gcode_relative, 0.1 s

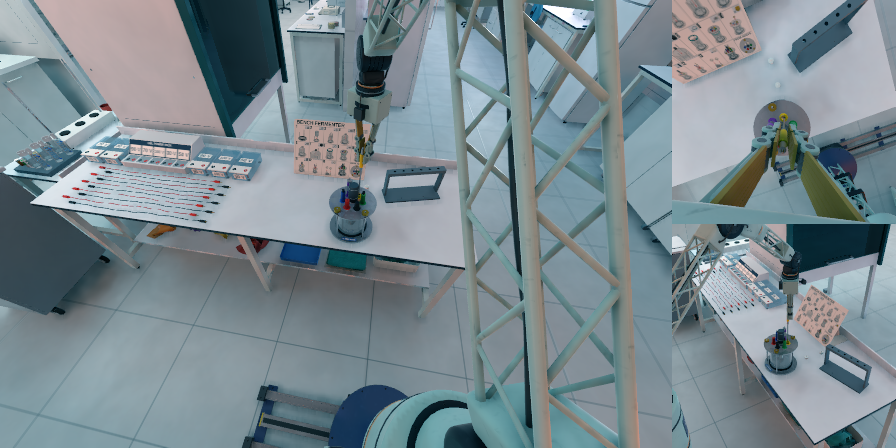R 855 261 381, 0 0 -100, -48 -88 0, 14. Base. Camera 55 224 945, 62 11 -78, 18 -98 0

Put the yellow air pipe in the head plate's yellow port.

G91 G1 X-0.1 Y0.1 Z-2.4 A0.0 B0.0 C0.0 S0.0
